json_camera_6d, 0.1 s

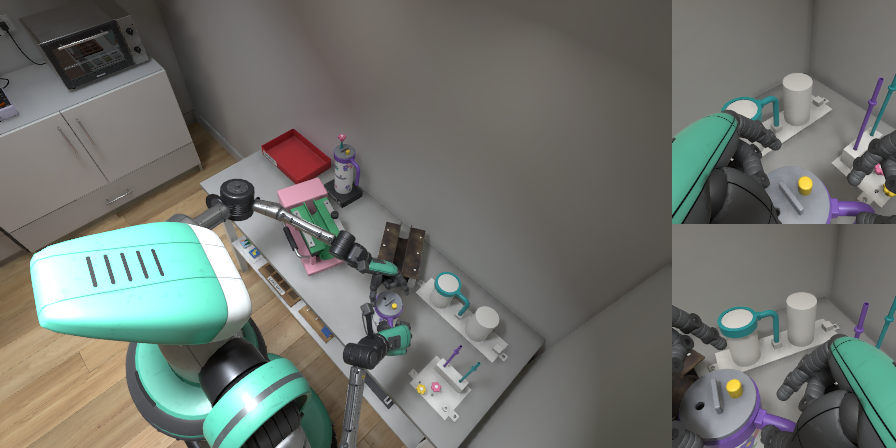R 156 279 1078, -2 -4 100, 100 -1 2, 13, tips 15 27 124, 15 67 125, 6 43 74, -10 40 66, -22 39 60. L 155 210 1107, 19 91 37, -94 27 -20, 62, tips 15 6 124, 15 -99 125, 6 -43 74, -10 -40 66, -21 -39 60. Base. Camera 1265, 1 -59 -81
{"right": {"position": [0.156, 0.279, 1.078], "rotation": [-0.007, -0.999, -0.038, 1.000, -0.007, 0.019], "gripper": 0.013, "thumb": [0.015, 0.027, 0.124], "index": [0.015, 0.067, 0.125], "middle": [0.006, 0.043, 0.074], "ring": [-0.010, 0.040, 0.066], "little": [-0.022, 0.039, 0.060]}, "left": {"position": [0.155, 0.210, 1.107], "rotation": [0.285, 0.308, -0.908, -0.940, 0.274, -0.202], "gripper": 0.062, "thumb": [0.015, 0.006, 0.124], "index": [0.015, -0.099, 0.125], "middle": [0.006, -0.043, 0.074], "ring": [-0.010, -0.040, 0.066], "little": [-0.021, -0.039, 0.060]}, "base": [0.000, 0.000, 0.000]}

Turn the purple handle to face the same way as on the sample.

{"right": {"position": [0.156, 0.282, 1.082], "rotation": [-0.007, -0.999, -0.038, 1.000, -0.008, 0.020], "gripper": 0.014, "thumb": [0.016, 0.026, 0.124], "index": [0.015, 0.067, 0.125], "middle": [0.006, 0.044, 0.074], "ring": [-0.010, 0.040, 0.066], "little": [-0.021, 0.039, 0.060]}, "left": {"position": [0.155, 0.212, 1.110], "rotation": [0.284, 0.309, -0.908, -0.940, 0.274, -0.201], "gripper": 0.061, "thumb": [0.015, 0.005, 0.124], "index": [0.015, -0.098, 0.125], "middle": [0.006, -0.043, 0.074], "ring": [-0.010, -0.040, 0.066], "little": [-0.021, -0.039, 0.060]}, "base": [0.000, 0.000, 0.000]}
